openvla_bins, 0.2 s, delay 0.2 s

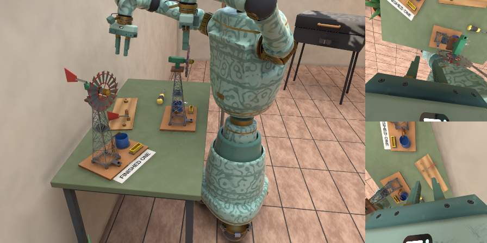R -268 -303 1235, -17 91 37, -95 -25 18, 28. L 11 -294 1083, -5 85 52, 9 -52 85, 32. Base. Camera 729, 0 -86 -51

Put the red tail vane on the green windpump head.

124 158 145 139 75 96 57 130 134 120 128 128 127 74 128 128 128
